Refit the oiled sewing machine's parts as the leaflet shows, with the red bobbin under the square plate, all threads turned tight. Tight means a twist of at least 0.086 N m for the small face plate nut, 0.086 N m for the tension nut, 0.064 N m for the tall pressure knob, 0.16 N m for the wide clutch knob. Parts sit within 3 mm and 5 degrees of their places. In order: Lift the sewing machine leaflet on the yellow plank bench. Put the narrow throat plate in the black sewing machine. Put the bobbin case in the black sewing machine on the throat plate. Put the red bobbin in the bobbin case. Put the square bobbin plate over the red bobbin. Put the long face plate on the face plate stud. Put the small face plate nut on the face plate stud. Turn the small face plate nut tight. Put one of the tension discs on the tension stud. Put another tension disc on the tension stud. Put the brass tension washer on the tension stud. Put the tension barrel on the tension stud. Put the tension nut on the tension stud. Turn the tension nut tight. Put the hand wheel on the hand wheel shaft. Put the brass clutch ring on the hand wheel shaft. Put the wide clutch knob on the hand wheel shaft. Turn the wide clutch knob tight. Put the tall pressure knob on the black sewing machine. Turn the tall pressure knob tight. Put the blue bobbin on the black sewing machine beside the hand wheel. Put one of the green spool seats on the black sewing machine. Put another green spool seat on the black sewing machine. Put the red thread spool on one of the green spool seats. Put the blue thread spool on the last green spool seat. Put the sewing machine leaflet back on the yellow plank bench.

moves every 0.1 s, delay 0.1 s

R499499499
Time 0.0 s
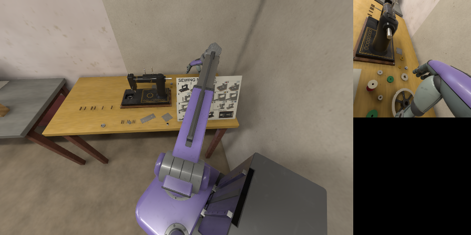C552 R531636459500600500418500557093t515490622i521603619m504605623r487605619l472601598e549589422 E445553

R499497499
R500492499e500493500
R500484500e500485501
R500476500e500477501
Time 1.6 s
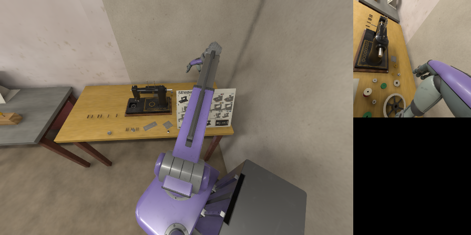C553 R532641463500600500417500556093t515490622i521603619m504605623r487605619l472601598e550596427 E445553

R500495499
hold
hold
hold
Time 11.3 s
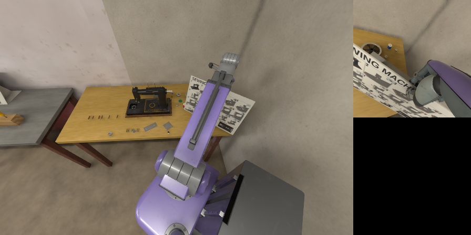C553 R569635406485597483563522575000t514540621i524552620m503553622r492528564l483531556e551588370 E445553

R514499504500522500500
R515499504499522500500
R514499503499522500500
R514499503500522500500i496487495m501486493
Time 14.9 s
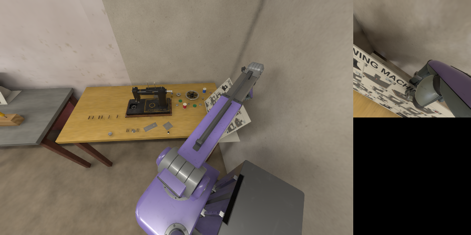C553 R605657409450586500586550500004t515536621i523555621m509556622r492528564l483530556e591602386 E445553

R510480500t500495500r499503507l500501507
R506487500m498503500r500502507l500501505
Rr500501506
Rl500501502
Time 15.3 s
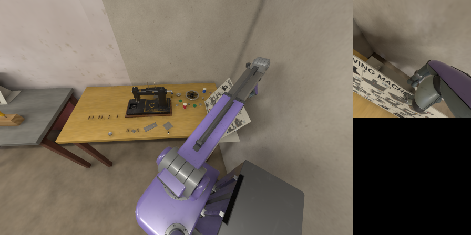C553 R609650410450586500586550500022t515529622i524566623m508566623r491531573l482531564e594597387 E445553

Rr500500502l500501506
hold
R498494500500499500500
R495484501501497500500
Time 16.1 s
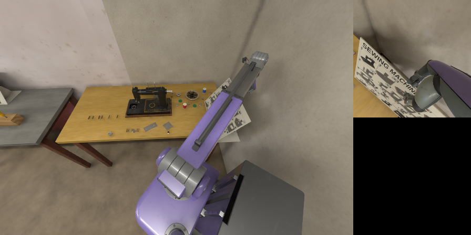C553 R601643414452587495585548520022t515528622i524566623m507566623r492531578l482532570e589591387 E445553

R445499525511463497500
R445505526511463497500
R443511527512463498500
R442516528512463498500
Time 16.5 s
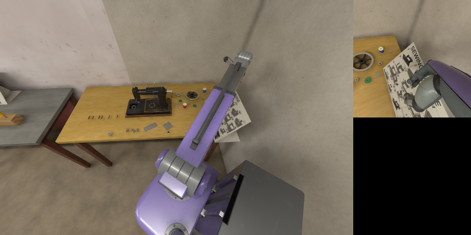C553 R581643424461591485565538565022t515528622i524566623m507566623r492531578l482532570e573592389 E445553

R442521529512464499500
R442524530512464499500
R443526529512465500500
R443527529512464499500
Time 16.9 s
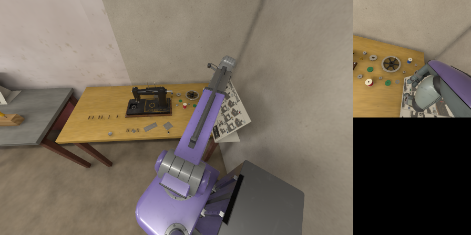C553 R559652435472594482526525593022t515528622i524566623m507566623r492531578l482532570e560601393 E445553

R443526529512464499500
R442526529512464498500
R442526529512464497500
R442525529512464496500
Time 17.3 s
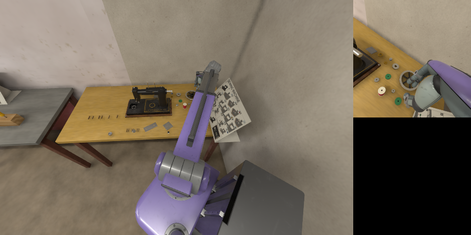C553 R537662447483597486478510597022t515528622i524566623m507566623r492531578l482532570e549611403 E445553

R442525529512464496500
R442526528512464497500
R444526527512465497500
R446525526512467496500
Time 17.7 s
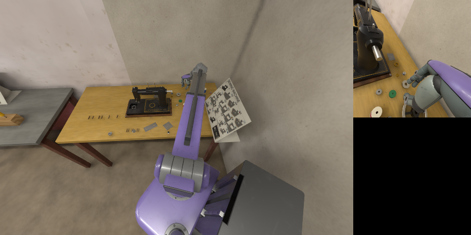C553 R515673459493600495435499576022t515528622i524566623m507566623r492531578l482532570e536621416 E445553

R452521523511471497500
R463517518509477498500
R478510511505485499500
R490505504
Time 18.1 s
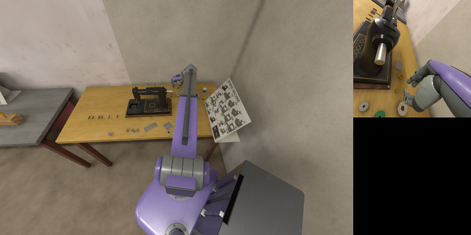C553 R498680468498600507412495547022t515528622i524566623m507566623r492531578l482532570e524629428 E445553

hold
R500499499501500500500
hold
R500499499
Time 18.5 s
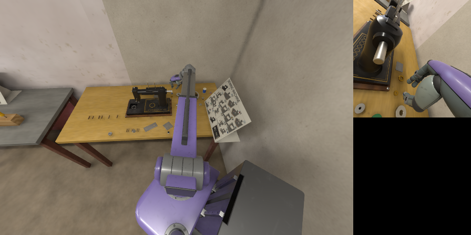C553 R497681468498600508410494544022t515528622i524566623m507566623r492531578l482532570e522631431 E445553

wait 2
Rt500499501i500502500
Rt499491502i499512500m499493497
Rt499478503i497525499m498483488
Rt500470500i495531496m499477475
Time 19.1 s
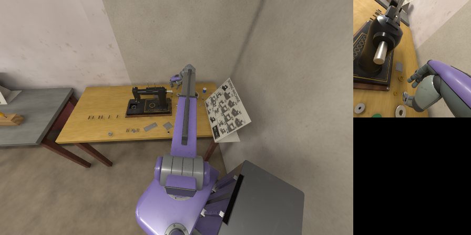C553 R497681468498600508410494544029t515523623i523573624m506562621r492531578l482532570e522631430 E445553

Rt501472498i495525495m501480471
Rt501482497i495513496m501489482
Ri497505498m501495492
Rm500498494
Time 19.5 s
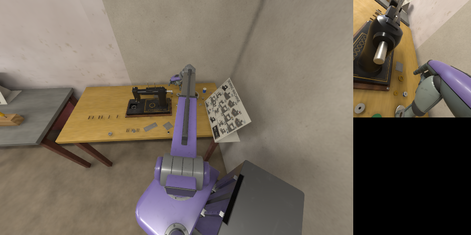C553 R497681468498600508410494544063t515492622i517602619m506538592r492531578l482532570e522631430 E445553

hold
B499497500
B496488500
B493476500
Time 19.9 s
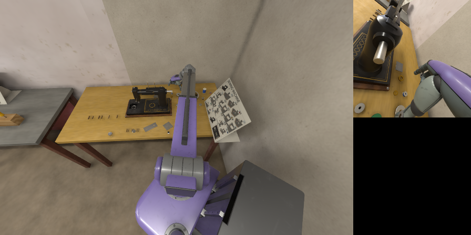C553 R497681469498600508410494544064t515490622i516603619m506537587r492531578l482532570e522631431 E445553

B489464500
B486455500
B484449500
B483447500
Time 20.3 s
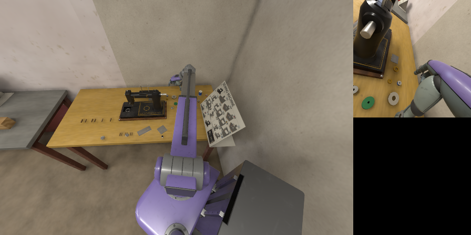C553 R497678471498600508410494543064t515490622i516603619m506537587r492531578l482532570e520628432 E445553

B483448501
B485453501
B488460500
B492472500
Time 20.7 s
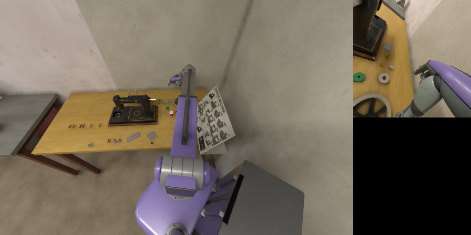C553 R495679466497600508410494543065t515490622i516603619m506537587r492531578l482532570e519629426 E445553

B495484500
hold
hold
hold
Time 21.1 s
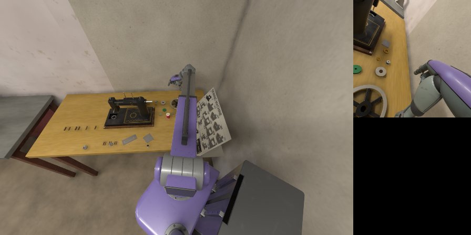C553 R492680466497600508410494542065t515490622i516603619m506537587r492531578l482532570e517629429 E445553

hold
hold
hold
hold
R489502497500498500500t500504500i500497501
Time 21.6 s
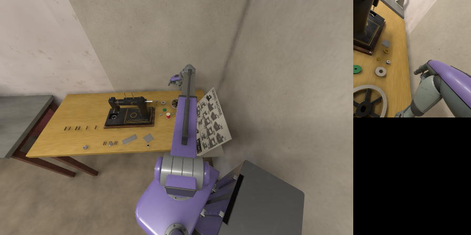C553 R492680467497600508410494542065t515490622i516603619m506537587r492531578l482532570e518630429 E445553

R476506495499496500500t500508500i500494502
R459512491498494500500t499510500i499492502
R448516489497492499500t499510499i499492502
R438518487496490499500t500510495i500492500
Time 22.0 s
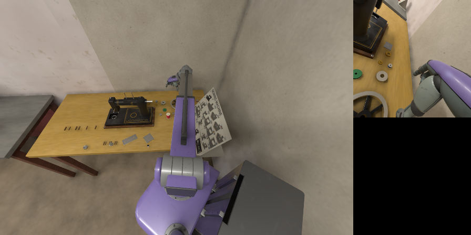C553 R484683465497600507408495538054t515498622i516597620m506537587r492531578l482532570e511632430 E445553

R436519487496490500500t500509491i500491494
R435519487496490500500t500502497i500493493
R436519487497490500500t500502496i500496493
R435520486496490500500t500504497i500498501
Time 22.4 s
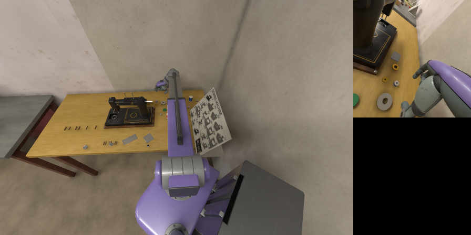C553 R459691460498600501403498526037t515509615i515586617m506537587r492531578l482532570e490638431 E445553

R435520486496490500500t500509496i500494502m500498497r500500497l501500498
R435519487496490500500t500500498i500500498m500499500r499500500l500500501
R436520488496490501500m500500501l500500501
R441522488497491501500r500500501
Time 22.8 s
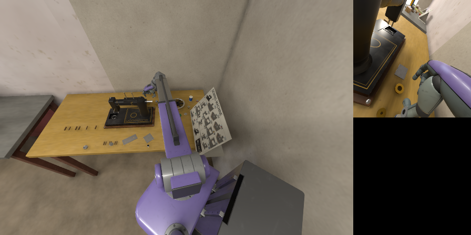C553 R434699454499600496401500512030t515514612i515582616m506535585r491531577l482532569e468644433 E445553

R450523490497493500500
R469524493498495500500
R486523496
R497515499
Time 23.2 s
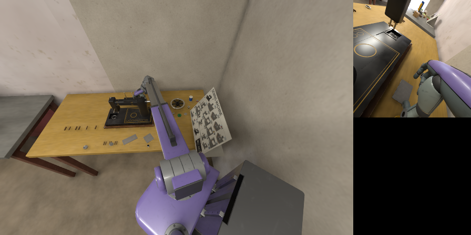C553 R414708450501600491400501501035t515510612i515585613m506536587r491531578l482532570e450653435 E445553

hold
hold
hold
hold
R501499499
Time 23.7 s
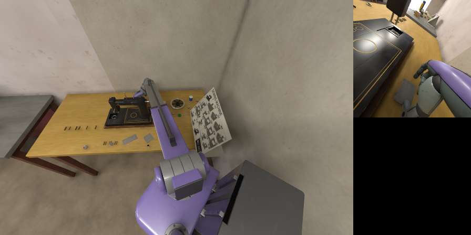C553 R413712450500600491400500501035t515510612i515585613m506536587r491531578l482532570e449657435 E445553

R502499499
hold
R502499499
hold
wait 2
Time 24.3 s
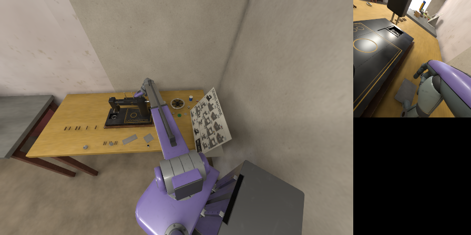C553 R414712450500600491400500501035t515510612i515585613m506536587r491531578l482532570e450657435 E445553

R500504499
R500510499501501500500
R500513499
R500511499
R500506499
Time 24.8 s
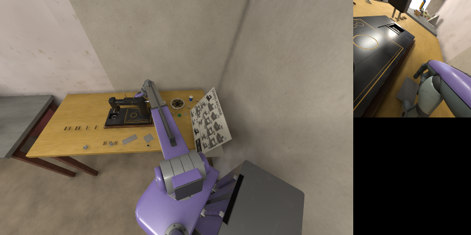C553 R414716450500600492400500502035t515510612i515585613m506536587r491531578l482532570e450660434 E445553

hold
hold
R501501499t500504496i500496495
Rt500506500i500494500m500500499r500500499l501500500
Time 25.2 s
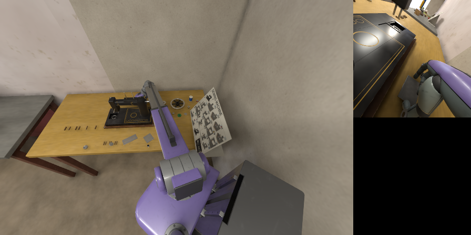C553 R413717450500600492400500502035t515510611i515585613m506536587r491531578l482532570e450661434 E445553

R500501500t501513498i502487498m501499496r500499496l501500497
R500500500t501513497i502487497m501498496l502499496
Rt501510497i501492497m500498496r500499496l502499496
Ri501491497m500498496r500499496l501499496
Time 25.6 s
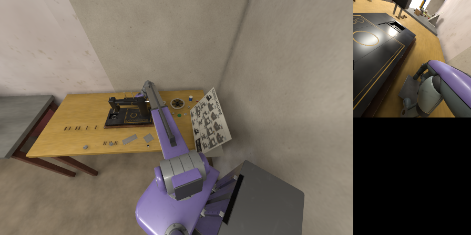C553 R413718450500600492400500502028t515514610i516579611m507535583r492530575l483531567e450661434 E445553

R500497499t500511498i501489498m500498496r500499496l501499496
R500494499t500512498m500499496r500499496l501499496
R500491499i501487497m500499496r500499496l501500497
R500489500i502488497m500499496r500499496l501500497
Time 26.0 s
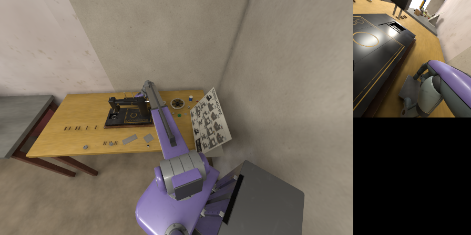C553 R414717450500600492400500502027t515515610i516580611m507533578r492529571l484530562e450661434 E445553

R501488500m500499496r500499496
R501487500m500499496r500499496l500500498
R501488499
R500490499i501488497m500500497r500500497l500501499
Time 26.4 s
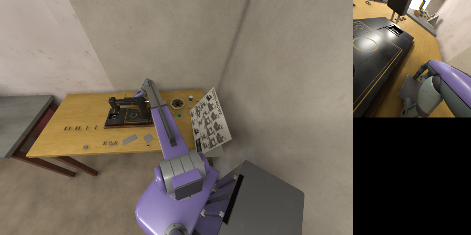C553 R414712450500600492400500502026t515515610i516580611m507532573r492528567l483530558e450657434 E445553

R500494499l500501499
Rt501511497m500501498r500501497
hold
hold
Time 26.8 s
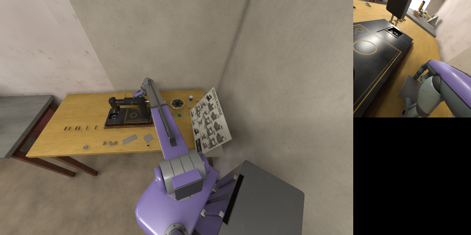C553 R414711450500600492400500502026t515515610i516580611m507532571r492528565l483531557e450655434 E445553

R502489499
R507479498499498501500
R524476493499491503500
R543480488499484506500
